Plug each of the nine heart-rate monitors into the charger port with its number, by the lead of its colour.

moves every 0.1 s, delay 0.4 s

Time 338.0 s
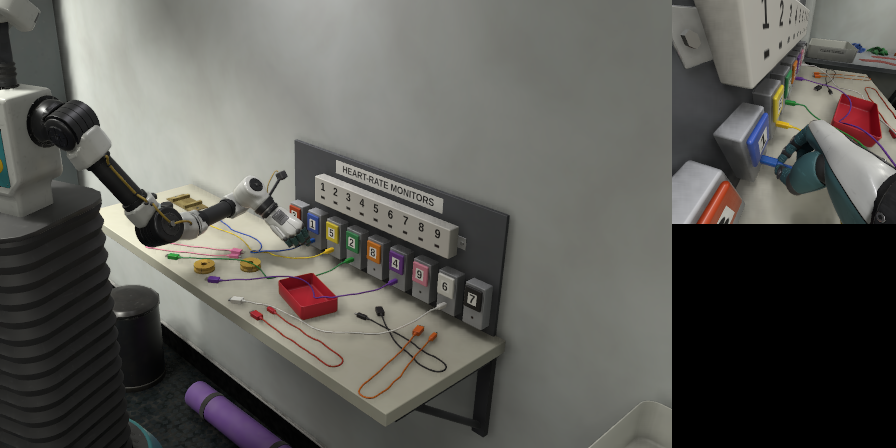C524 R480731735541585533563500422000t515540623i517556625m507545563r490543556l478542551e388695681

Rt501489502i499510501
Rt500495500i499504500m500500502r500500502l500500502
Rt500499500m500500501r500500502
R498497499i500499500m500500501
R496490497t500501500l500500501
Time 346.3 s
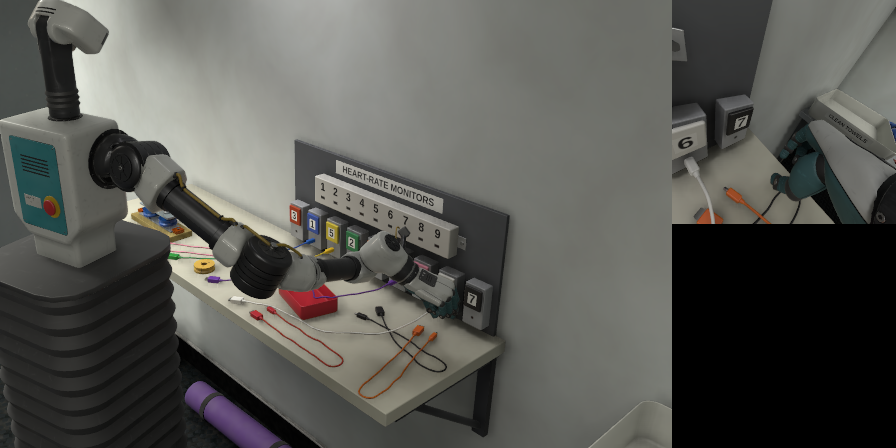C524 R567718611524594523591486462013t515527625i515567626m506544574r490540566l479539560e466662564

R502505502505504500500
R499501501502502500500
hold
hold
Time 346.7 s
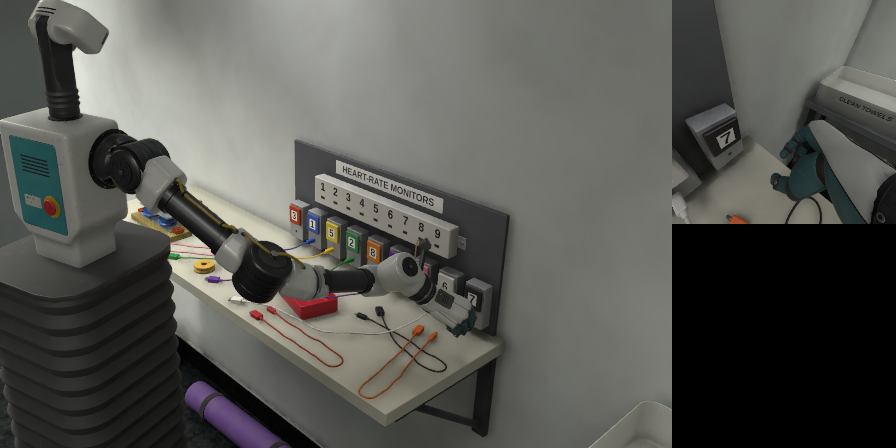C524 R574724610526587542588497452013t515527625i515567626m506544574r490540566l479539560e465669571

hold
hold
R497498501
hold
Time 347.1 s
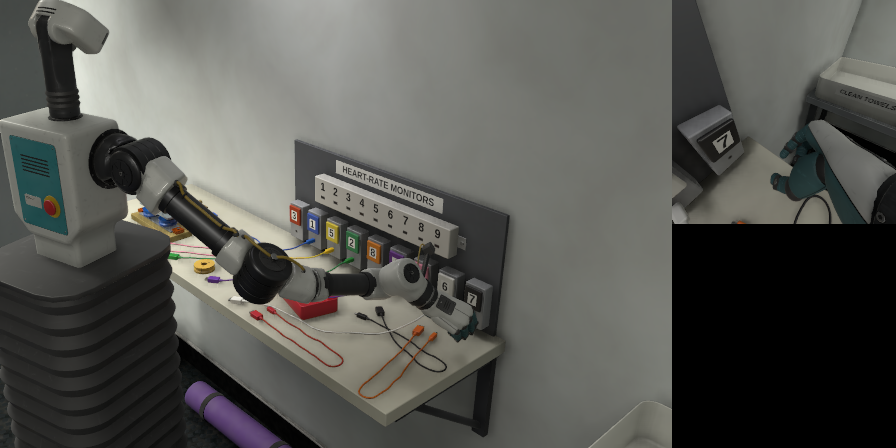C524 R575726610527585546586500449013t515527625i515567626m506544574r490540566l479539560e465670573

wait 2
R490502508
R482506517
R475510524
R474511526500501500500
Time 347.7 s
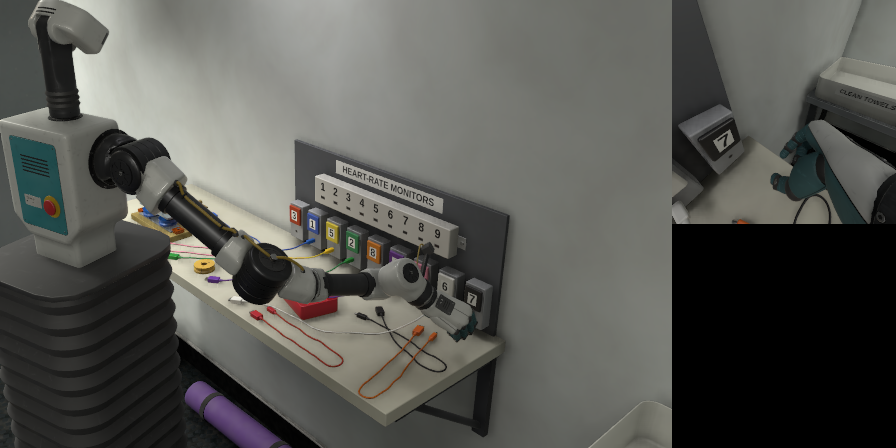C524 R575726611527585545586500449013t515527625i515567626m506544574r490540566l479539560e465670573

R475512526
R477514523
R485516516
R492517508
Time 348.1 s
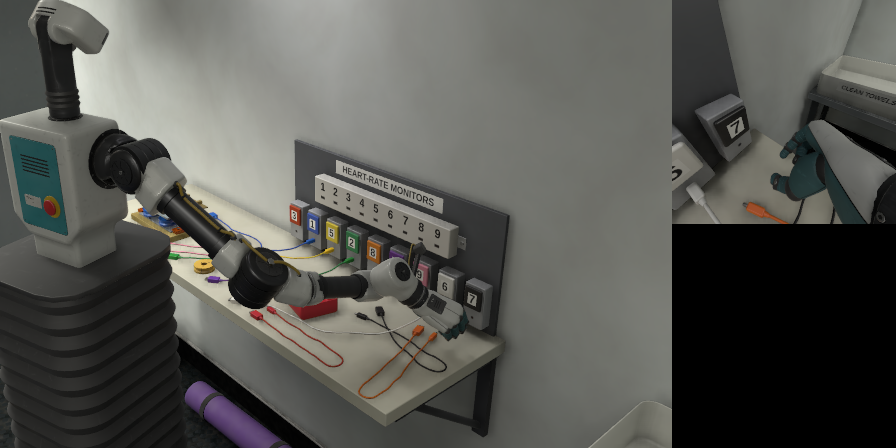C524 R570729616527585545586500449013t515527625i515567626m506544574r490540566l479539560e462673572

R497515503
R498512500
R499507500
hold
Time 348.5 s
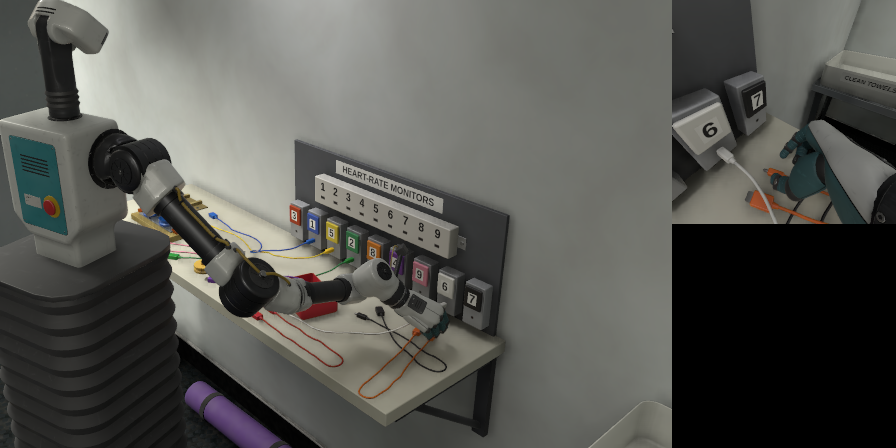C524 R561735625528585545585500448014t515527625i515567626m506544574r490540566l479539560e458680575

hold
R499498500500501500500t500506500i500494500
R499497500
Rt499506500i500494500
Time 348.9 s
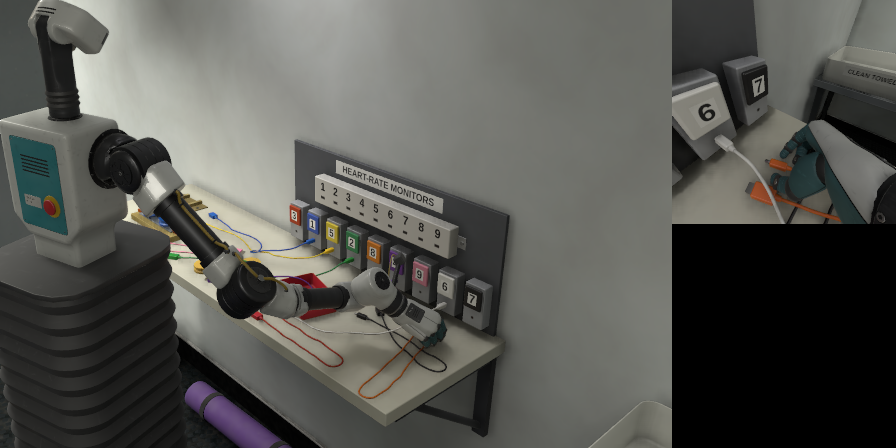C524 R561740625528585545586500448013t515527625i515567626m506544574r490540566l479539560e456683578

Rt500505500i501494500
Rt500505500i501494500
Rt500505500i501494500
Rt501507498i501493498
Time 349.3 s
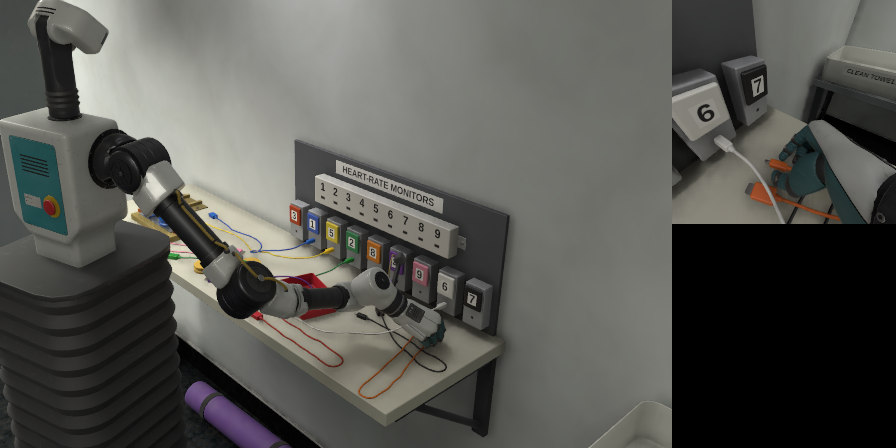C524 R561740625528585545585500447006t515532625i515562626m506544574r490540566l479539560e456683579

Rt502519493i503481492m500500497r500500497l500500498
Rt503529486i505471485
Rt504532484i506469483m500500497r500500497l500500497
Rt504533484i506468483m500500497r500500497
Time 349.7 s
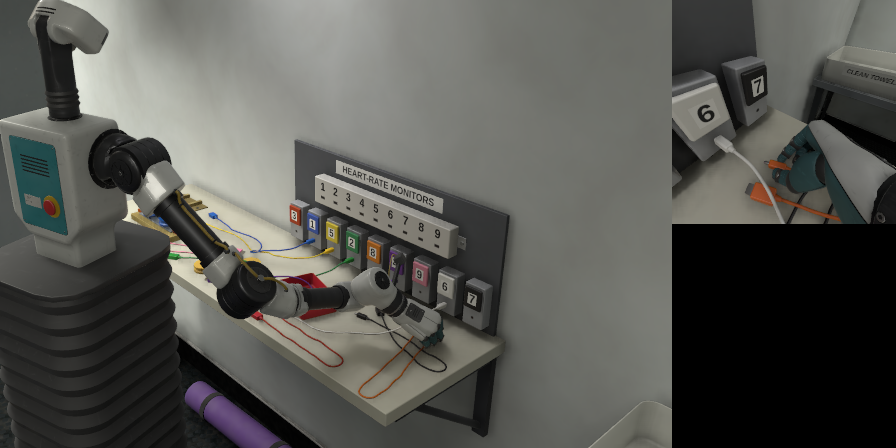C524 R561740625528585545585500447001t515535625i516558627m506544574r490540566l479539560e456683578

Rt504532485m500500497r500500497l501500498
Rm500500497r500500497l501501498
Rt505532485m500500497r500500497l500501498
hold
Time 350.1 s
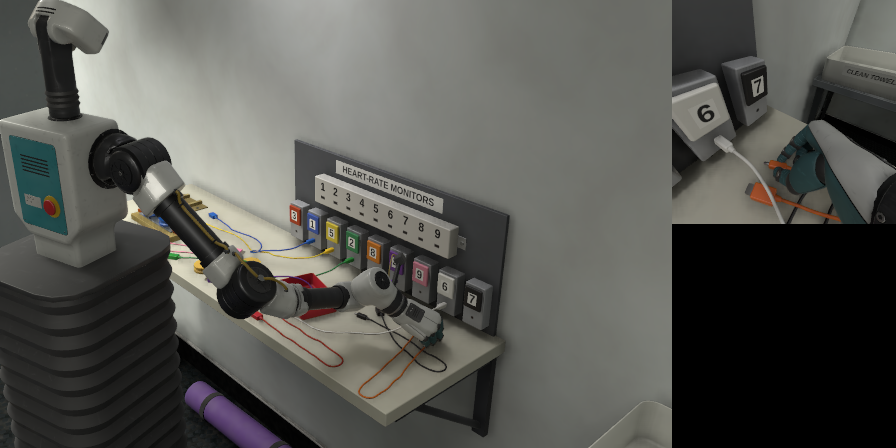C524 R561740625528585545585500447000t515537624i516557626m506544571r490540563l479540557e456683578

Rm500500497r500501497l500500498
R498497500499499500500
R498492498495499498500t507532485m500500497l500501498
R497488496492499497500
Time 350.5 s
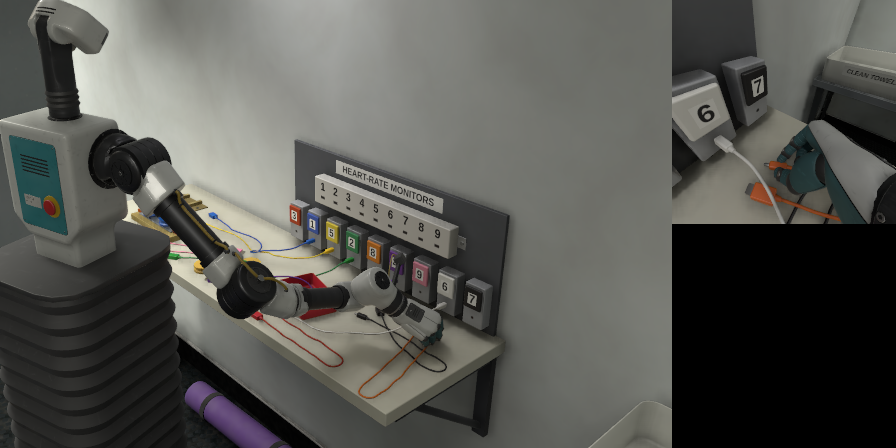C524 R561740625528585545585500447000t513537624i517556626m506544567r490540559l479541554e456683578

R497486496490499496500m500501498r499501499l500501499
R496485495489498496500
R496482494487498495500
R495479493485499495500
R493476492484499494500
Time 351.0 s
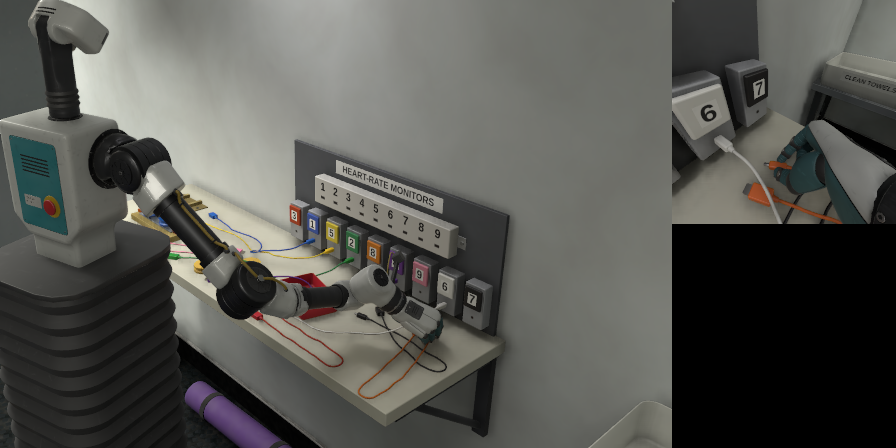C524 R561738624529587540586495448000t514537624i517556626m506544564r490541557l478541552e456682577

R492474491483499492500
R492472490482500491500
R491472489482501491500
R491471489482502491500
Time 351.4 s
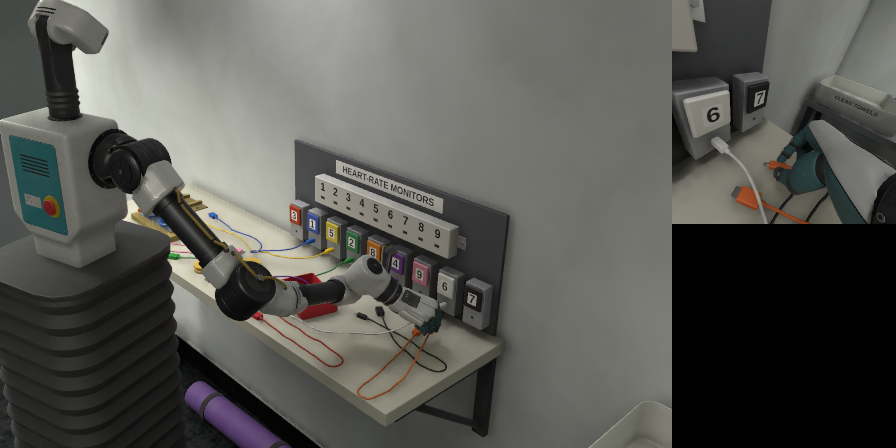C524 R560732621534591526586481452000t514537624i517556626m506545563r490542556l478542552e456681574

R491470488482502490500
R491469488483503490500
R491468487483504489500t508532484r500501499l500500499
R491467487484504489500
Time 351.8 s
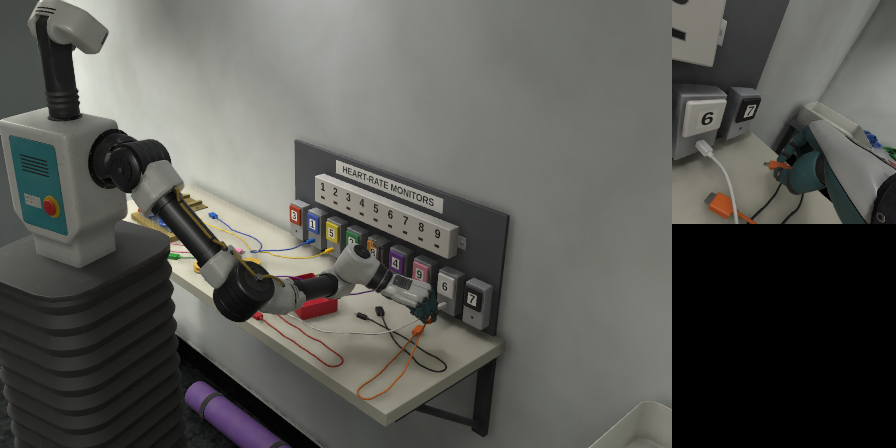C524 R557722616544590504583461460000t514537624i517556626m506545563r490542556l478542551e456679570

R492466487484505488500
R493465487484506488500
R493466487485507488500
R495465487485507488500t503531485i506468483
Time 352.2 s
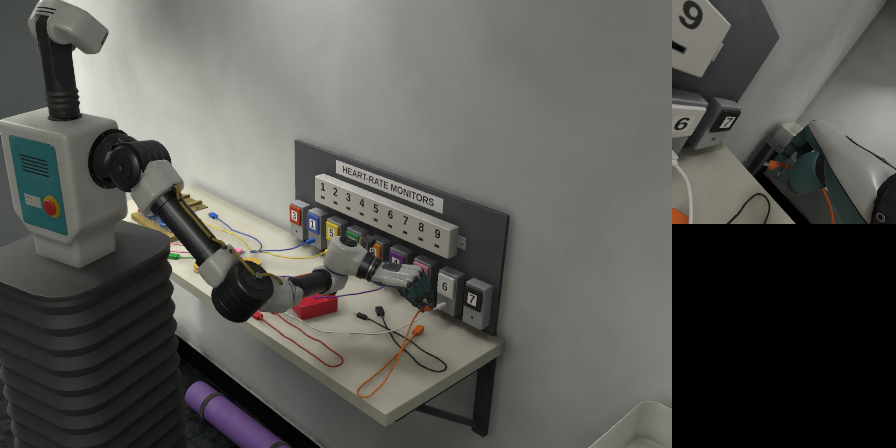C524 R554709610556581481575441468000t515536624i517556626m506545563r490542556l478542551e456677566

R496464486486508488500
R498463486486508487500
R499463487487509487500
R500461488487510487500
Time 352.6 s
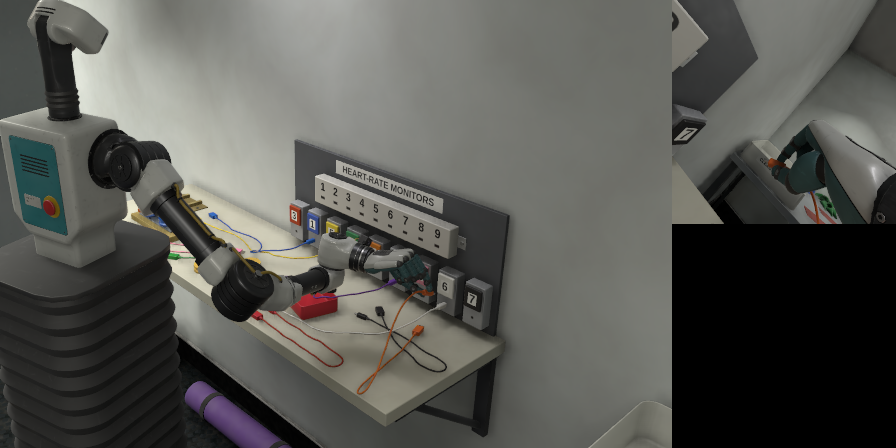C524 R551696604565565460562424478000t519537624i516557626m506545563r490543555l478542551e456675565

R501458488488511487500
R502456489488511487500t501531485
R503454490490511487500
R503450491491511486500
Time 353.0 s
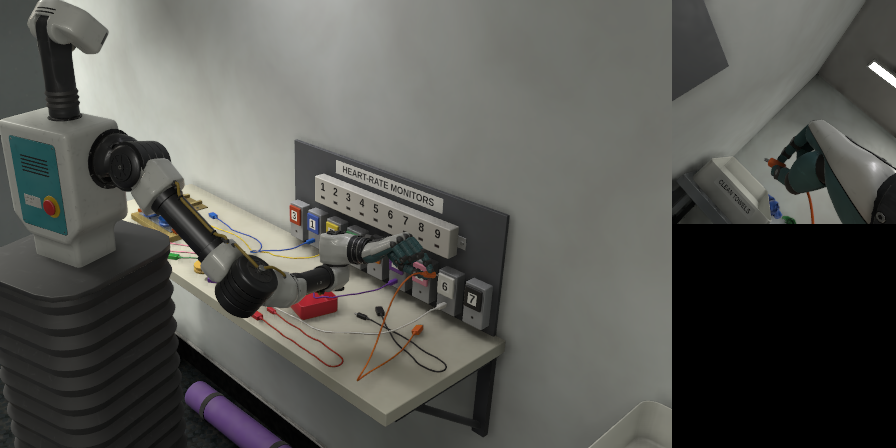C524 R551681597569544442546412488000t519537624i516557626m506545563r490543555l478542551e458672564

R503446493493511485500
R503444495495510485500
R503442497497509485500t500531485
R502441499499507485500
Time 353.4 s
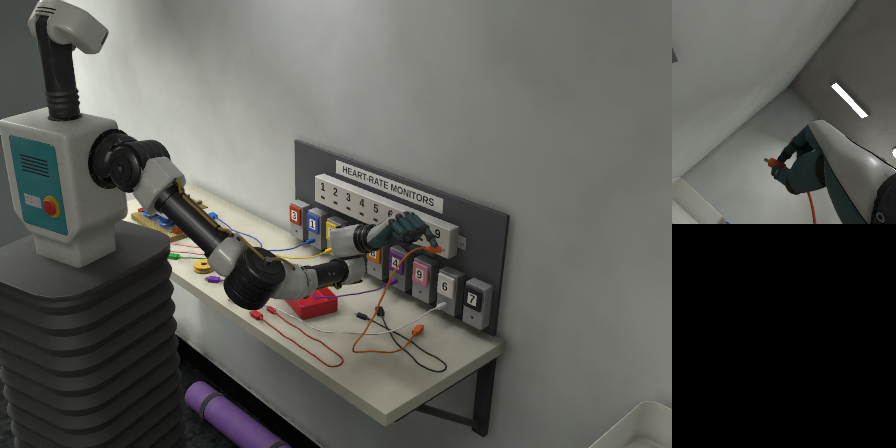C524 R552663592565522427528404497000t518537624i516557626m506545563r490543555l478542551e462669566

R500441501502504486500
R499441503503501486500
R498441504504500486500
R497444503504498486500
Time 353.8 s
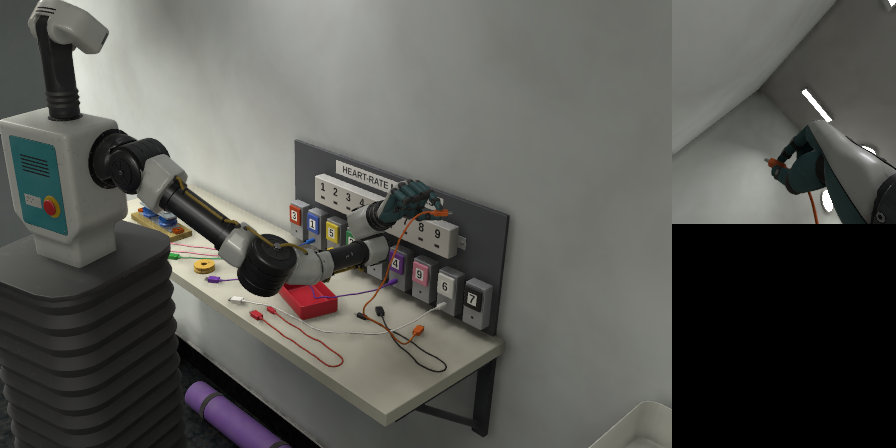C524 R553641589556503417508400502000t518537624i516557626m506545563r490543555l478542551e468664571

R496448503504497487500
R496457502503497489500t500531486i507467482
R496468501503498492500
R497482500
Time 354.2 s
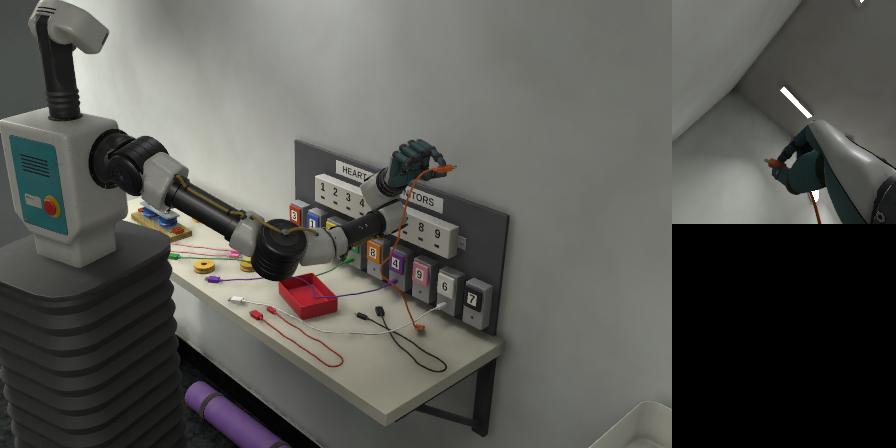C524 R553618590553496415489401498000t517537624i516557626m506545563r490543555l478542551e474658577

hold
R498498500
hold
hold
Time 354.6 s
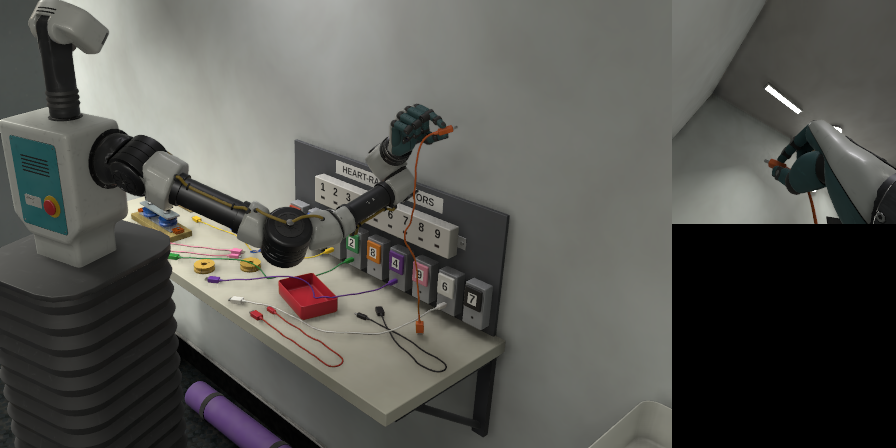C524 R553600590555492417474404492000t516537624i516557626m506545563r490543555l478542551e477654581

hold
R498498501t506532485
R499497501500499500500
R499496502
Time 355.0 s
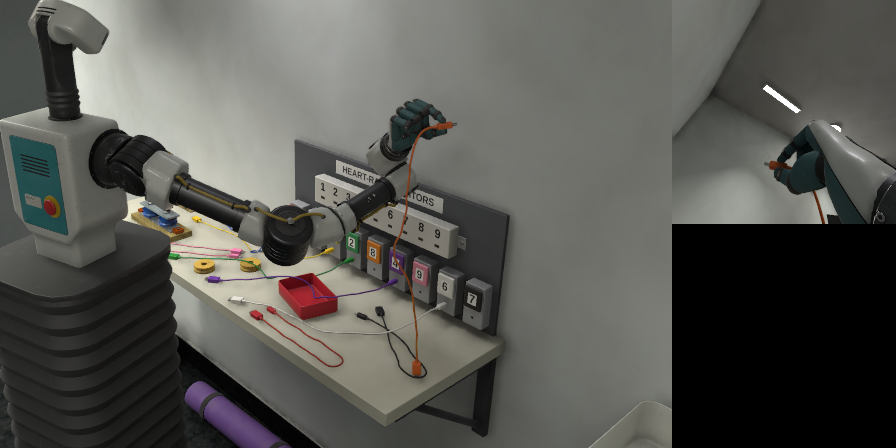C524 R552599590555492417473404492000t513536624i516556626m506545563r490543555l478542551e477653581

R499495502501498500500
R500494502501498500500
R500492502501497499500
R500490502502496499500
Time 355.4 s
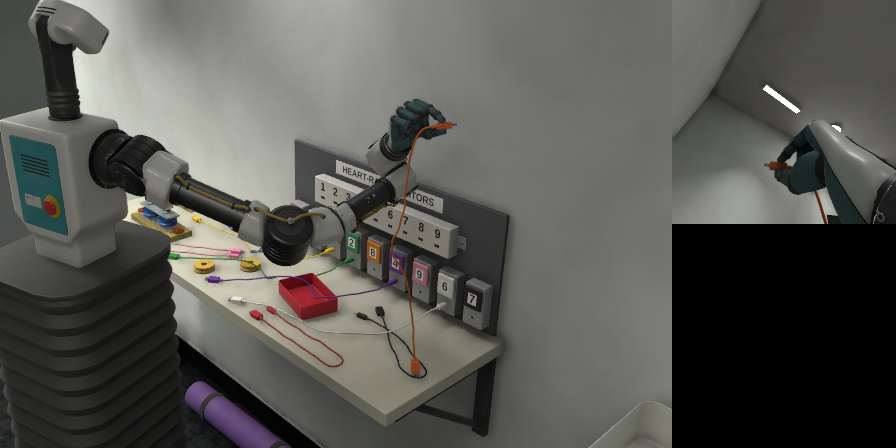C524 R552599590555492417473404492000t512536624i516556626m506545563r490543555l478542551e477653581

R499487503503495499500
R499484503504495498500t508532485
R498481503504494498500
R497479504505493497500
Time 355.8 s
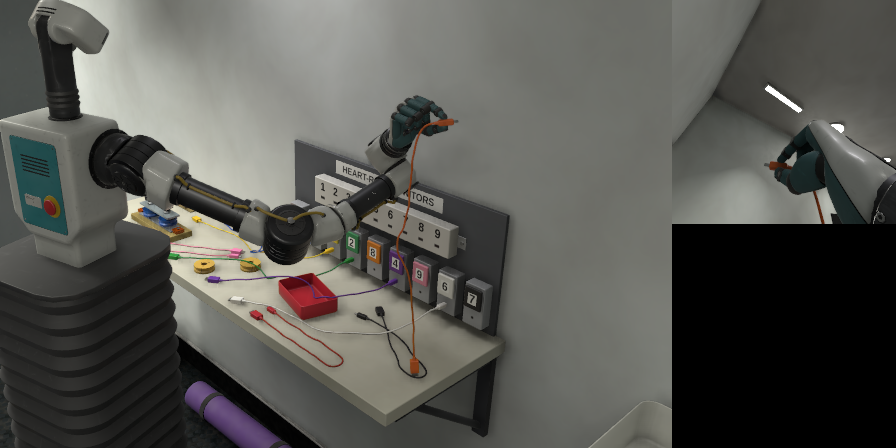C524 R553597591557493418473404490000t513536624i516556626m506545563r490543555l478542551e477653582

R495476505506491496500
R493475507507490495500
R491474509507490495500
R489474511508489495500
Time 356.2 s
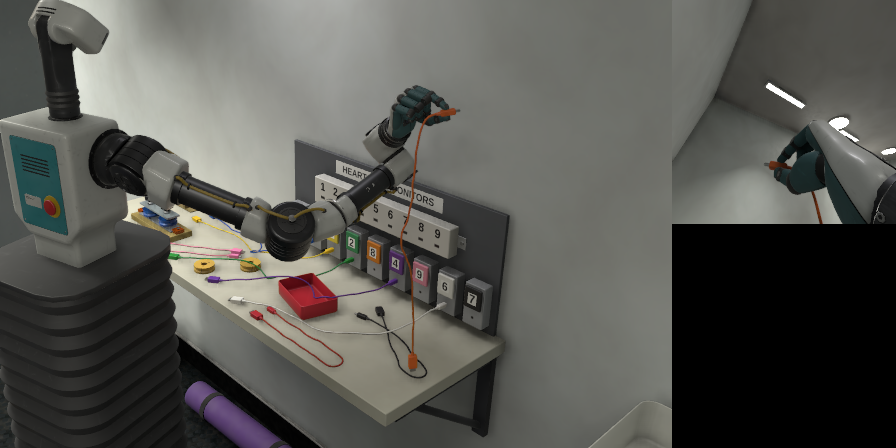C524 R554592592563496422472405483000t514536624i516556626m506545563r490543555l478542551e478652584

R487474513509489494500
R484474515510488493500
R481476516510488493500
R478477517510487493500
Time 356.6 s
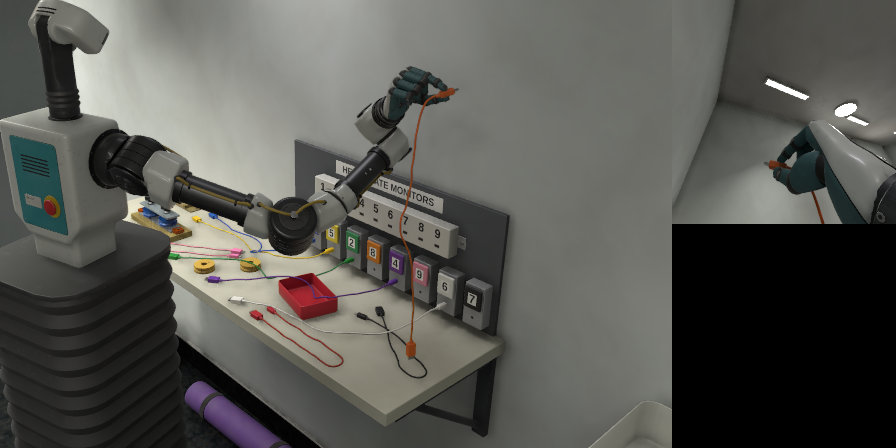C524 R552584594571498430470409472000t515536625i516556626m506545563r490543555l478542551e479650587

R476479518511486493500
R474481520512486493500
R472483521512487492500
R471486522511487493500
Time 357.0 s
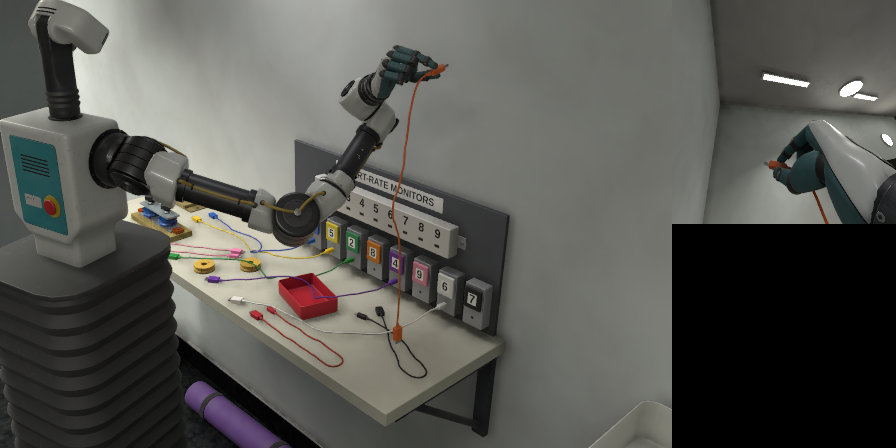C524 R547574601583500444468417454000t515536625i516556626m506545563r490543555l478542551e480650595

R471490522511487493500
R472492521511488494500
R473494520510489494500
R476496518509490495500
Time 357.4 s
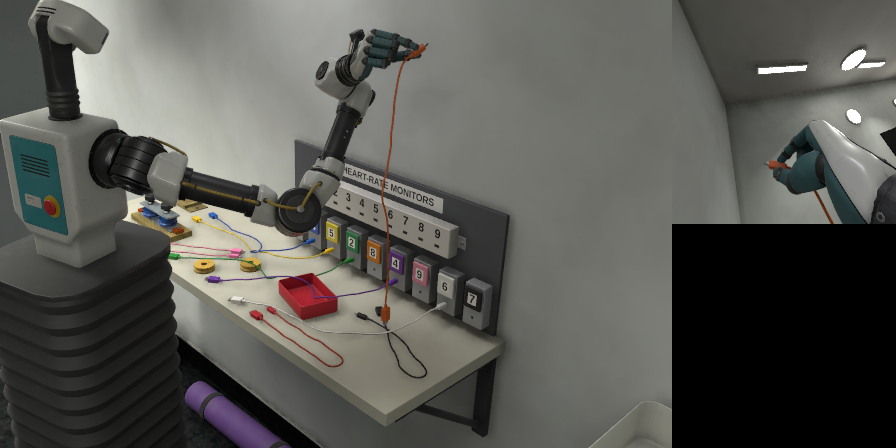C524 R538566610592499460471429435000t515536625i516556626m506545563r490543555l478542551e480651607

R477497516508491496500
R479497514507492497500
R481497512506493497500
R485498510505494497500i506469483
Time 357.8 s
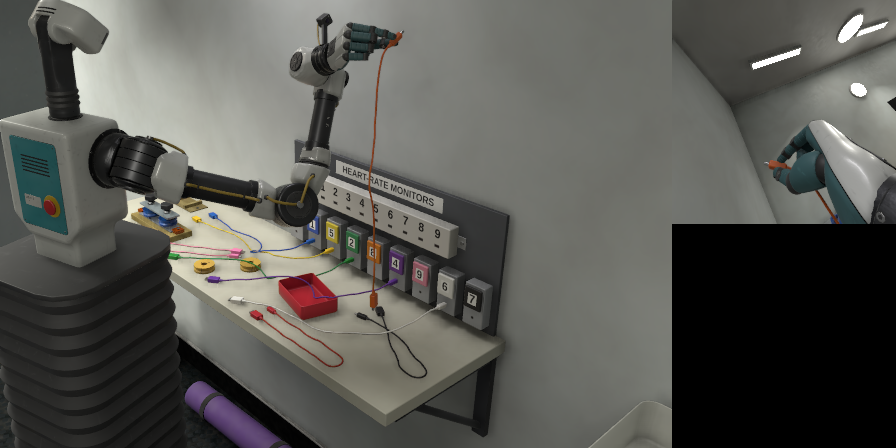C524 R527563619597496476478442421000t515536625i516556626m506545563r490543555l478542551e477653621

R487498508504495498500
R489498506503496499500
R490498504503496499500
R492498503
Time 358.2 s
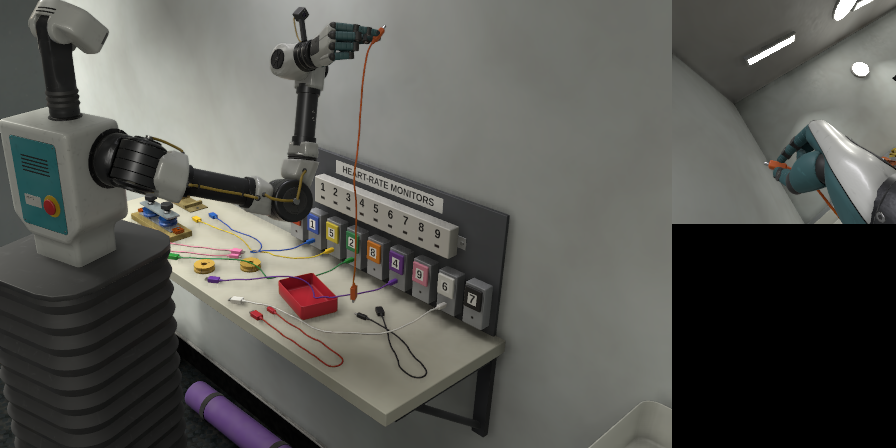C524 R520563626599493487485452414000t515536625i516556626m506545563r490543555l478542551e473655631

R495498502501499499500
hold
hold
hold
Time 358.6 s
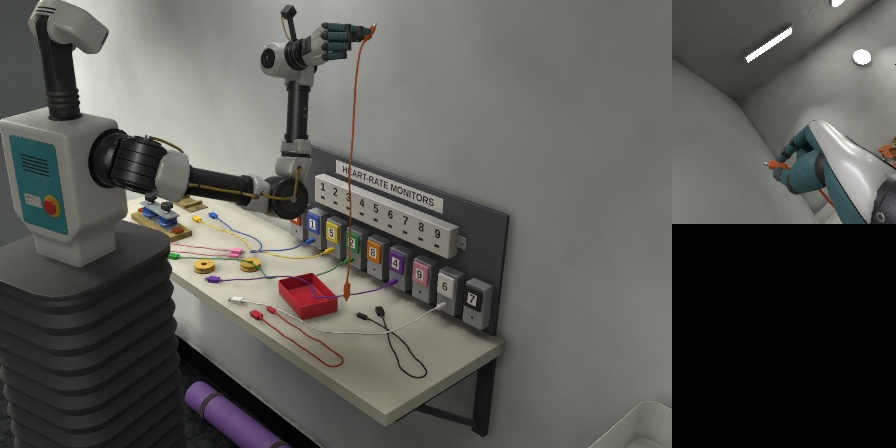C524 R516563629599491493490456411000t515536625i517556626m506545563r490543555l478542551e471655636

hold
Rt507533484i506469483
R497498499
R497498499501499500500
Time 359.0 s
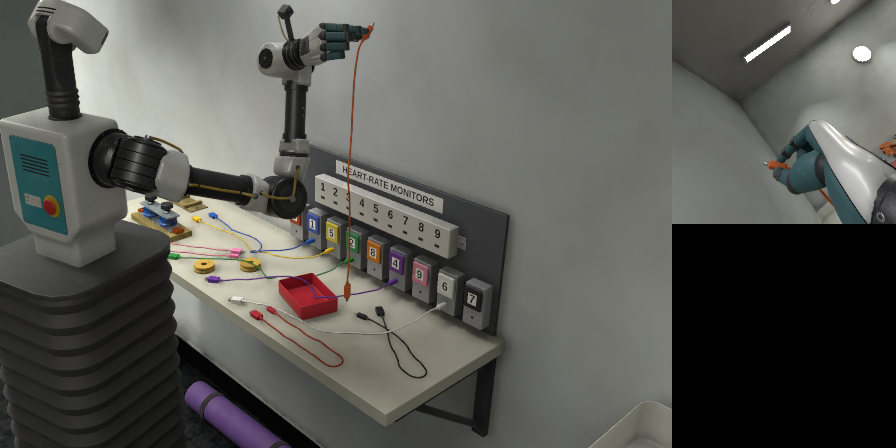C524 R515563629599491493490457410000t515536625i517556626m506545563r490543555l478542551e470655637

hold
hold
hold
B501501506
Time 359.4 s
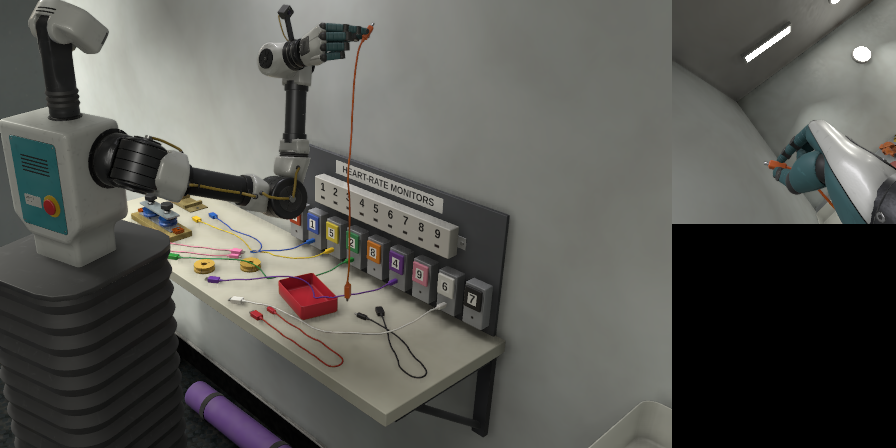C524 R515563629599491493490457410000t515536625i516556626m506545563r490543555l478542551e470655637

B502505521
B503509540
B504513555
R495497504 B505515564
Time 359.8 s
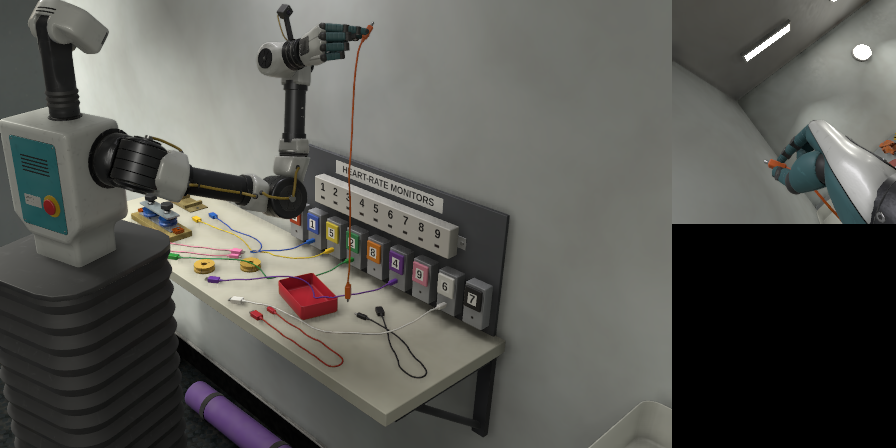C524 R515563629599491494491458410000t517536625i516556626m506545563r490543555l478542551e470655637

B505515566
B504514561
B503511548
B502507531
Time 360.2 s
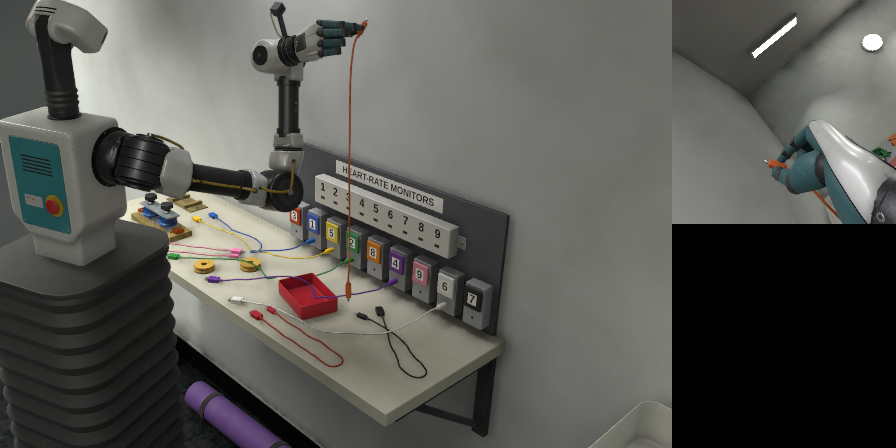C524 R512563646600491504500458409000t517536625i516556626m506545563r490543555l478542551e466655651

Rt504532484 B501502513
R501499497500500500500
hold
hold
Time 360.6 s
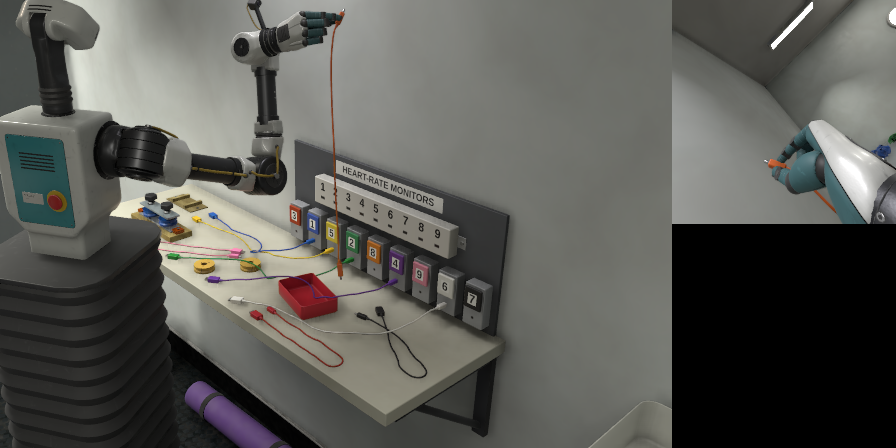C524 R500563677597491521515458411000t517536625i516556626m506545563r490543555l478542551e456655672

hold
hold
hold
hold
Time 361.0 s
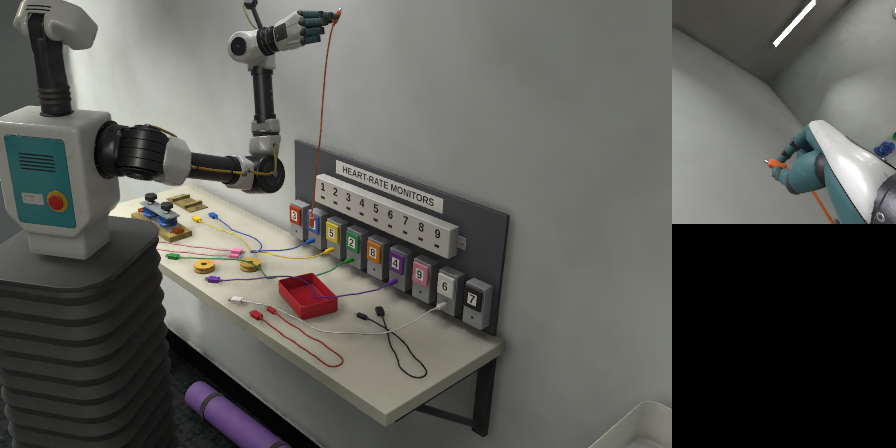C524 R500563679597491523517458411000t517536624i516556626m506545563r490543555l478542551e455655674

Rt503532485
hold
hold
hold
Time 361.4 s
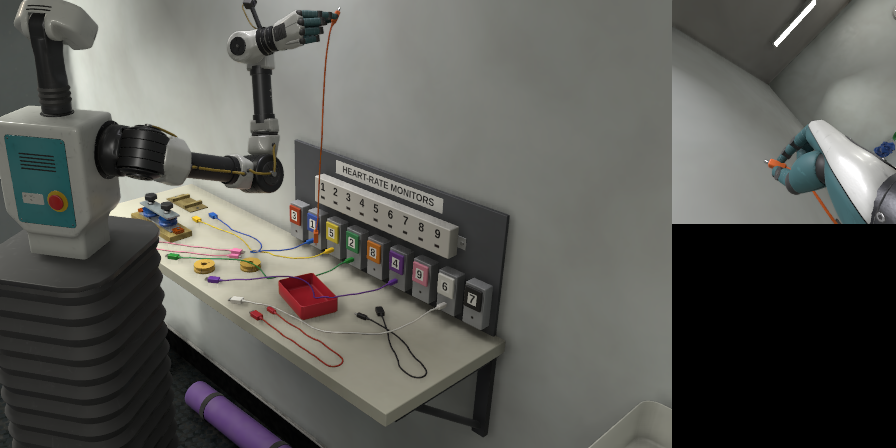C524 R499563680597491523517458411000t517536624i516556626m506545563r490543555l478542551e454655675

hold
hold
hold
hold
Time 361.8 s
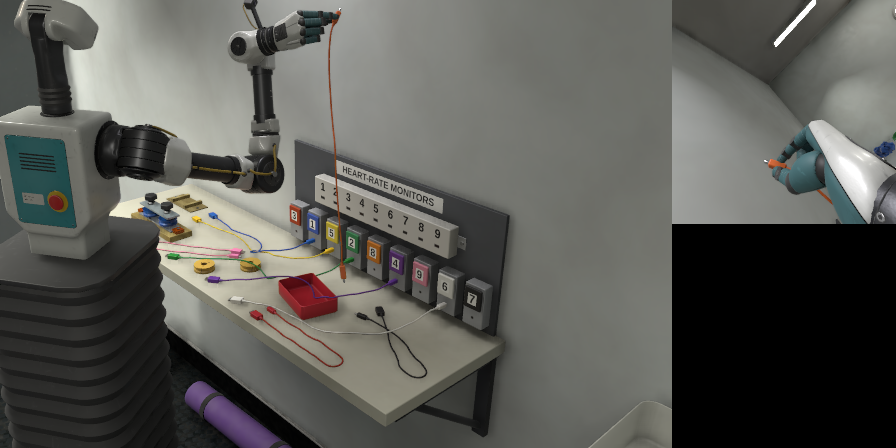C524 R500563680597491523517458411000t516536624i516556626m506545563r490543555l478542551e454655675

hold
hold
hold
hold
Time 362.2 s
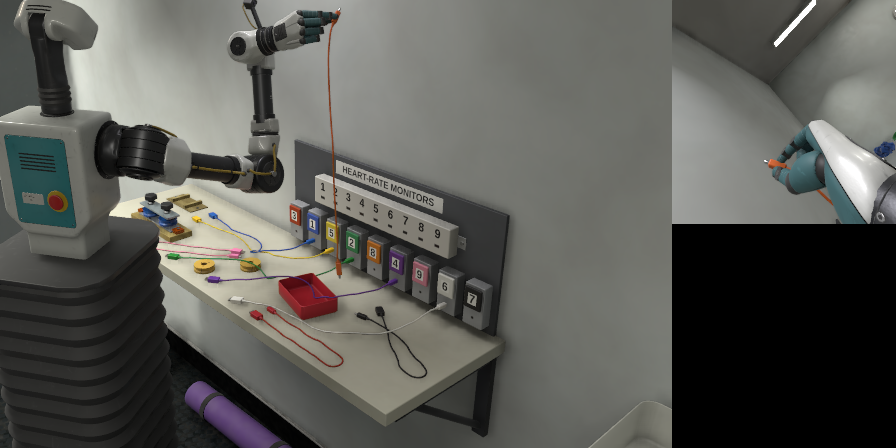C524 R499563680597491523517458411000t516536624i516556626m506545563r490543555l478542551e454655675

hold
hold
R497498499
R497498500501499500500
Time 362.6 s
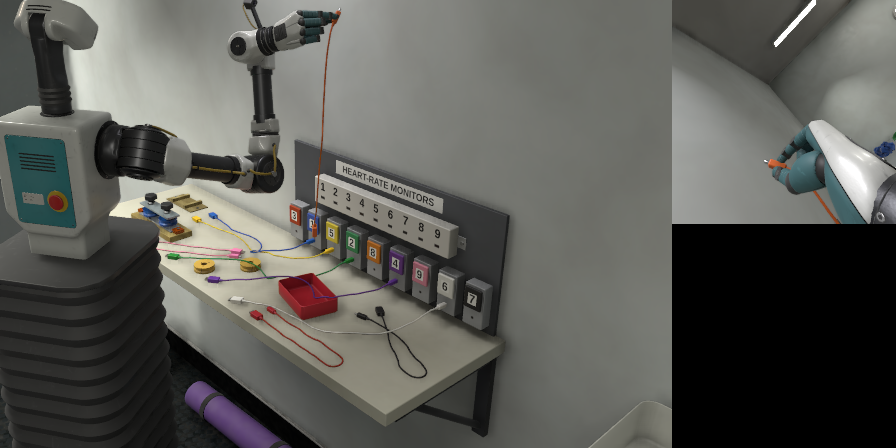C524 R499563680597491523517458411000t516536624i516556626m506545563r490543555l478542551e454655675

R496498501502497500500
R495498501502496499500t502532485
R493498502502496499500
R493498503503495499500
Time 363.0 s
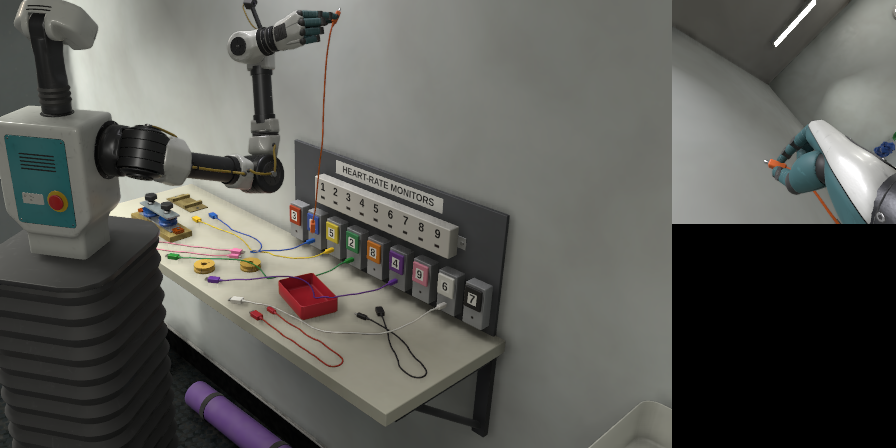C524 R499563680597491523517458411000t516536624i516556626m506545563r490543555l478542551e454655675

R491497504504493500500
R490497504504492500500
R489497505505491499500
R488498506506490499500
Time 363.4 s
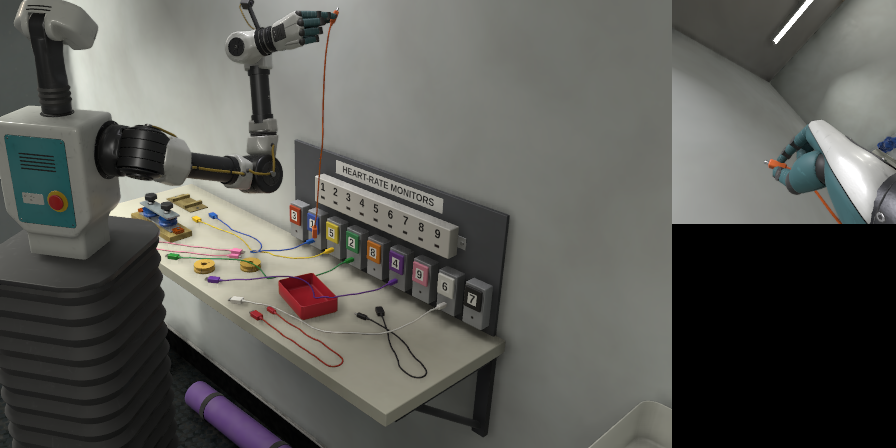C524 R498563681596490527521460411000t515536624i516556626m506545563r490543555l478542551e453656676

R487498507507488499500
R486498508507487500500
R484498509507486499500
R483498510508485499500
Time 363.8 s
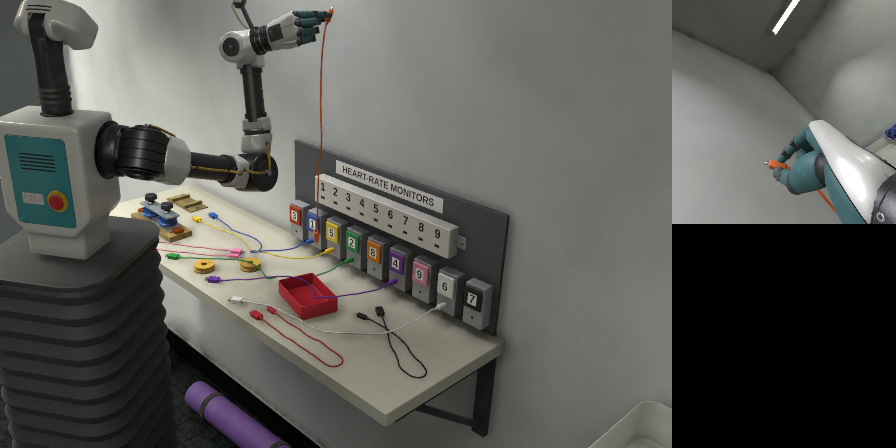C524 R495562684592487536530465411000t514536624i516556626m506545563r490543555l478542551e450656679

R482498511508484500500
R482498512509483500500
R481498512509483500500t507532485i507468483
R481498513508482500500
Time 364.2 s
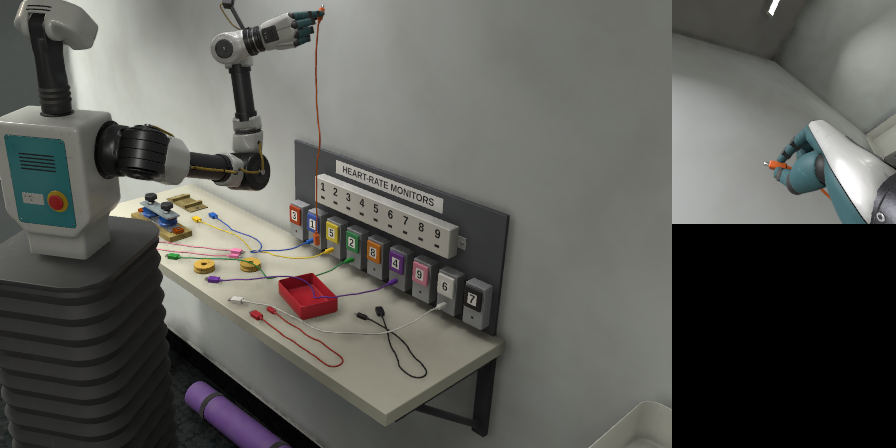C524 R491562687586483548543472414000t514537624i516556626m506545563r490543555l478542551e444657683

R480498513508482501500
R480498514508482501500
R479498515508482501500
R480498516507482501500
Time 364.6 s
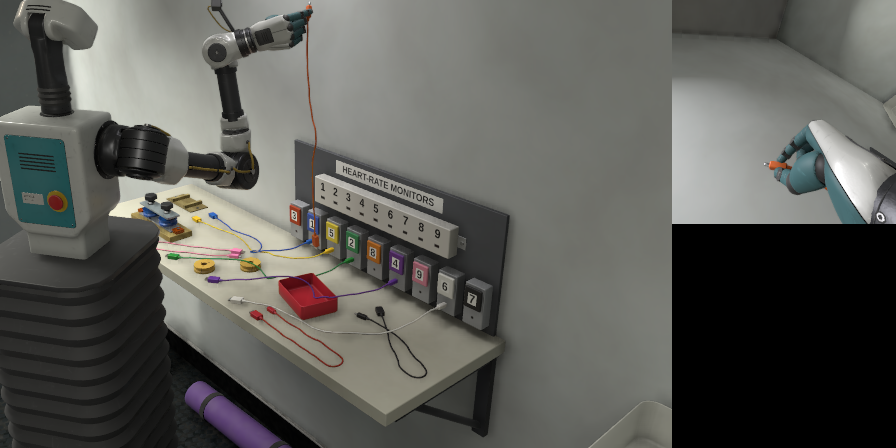C524 R483562694571475566564483425000t513537624i516556626m506545563r490543555l478542551e437658687

R479499516507482502500
R479499517507482502500
R478499518507481502500
R478499519506481502500
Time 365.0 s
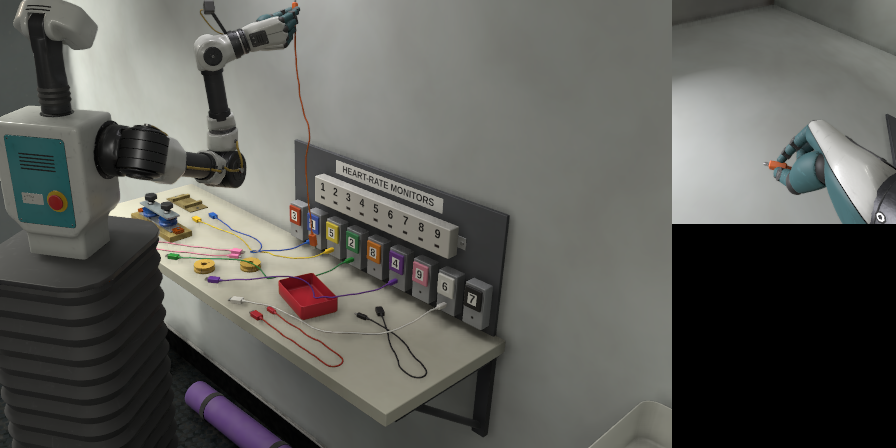C524 R475561700553468578581491441000t514536624i516556626m506545563r490543555l478542551e429658691

R477499520505481503500
R477499521505481503500
R477498523504481503500
R477498525504481504500
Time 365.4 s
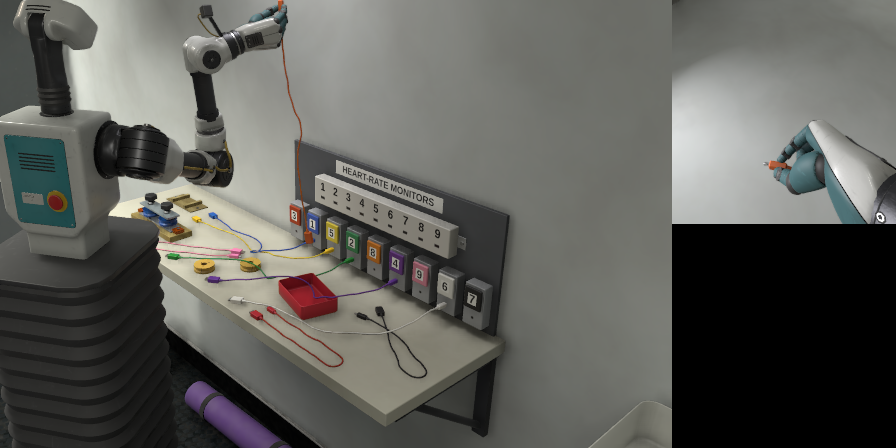C524 R467561708533461586593498463000t514536624i516556626m506545563r490543555l478542551e421659694

R477498527503481505500
R477498529502482505500
R478498532501482505500
R480499535500482506500
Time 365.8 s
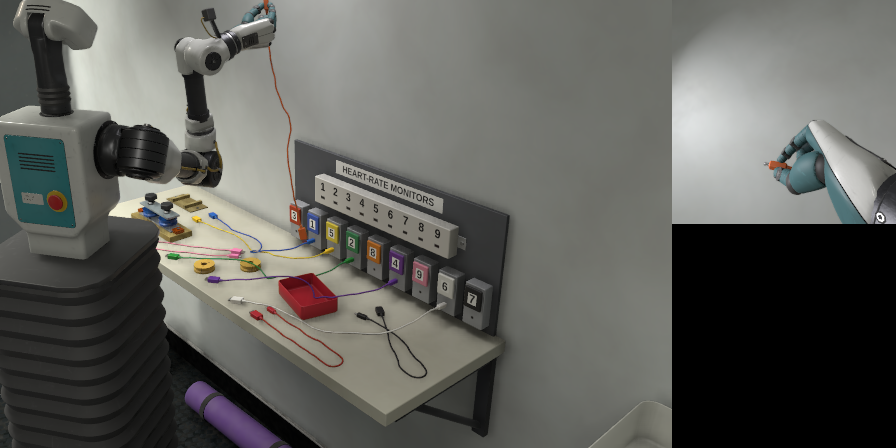C524 R457561717512455589599504489000t514537624i516556626m506545563r490543555l478542551e414659695

R482500537499483507500
R484501538499485508500
R486503540497486509500
R487505540496487510500
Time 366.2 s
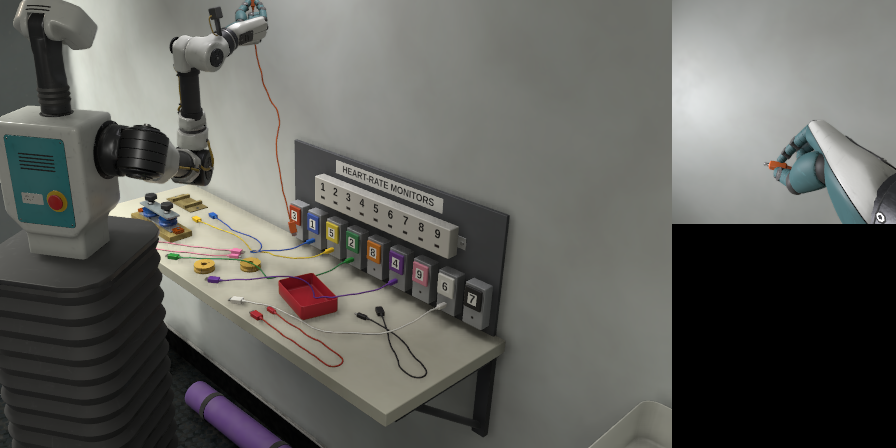C524 R448561729493453588598511514000t514537624i516556626m506545563r490543555l478542551e409658696

R489508539495488510500
R491511539494489511500
R494514537492491512500
R496517535491493512500t508532485
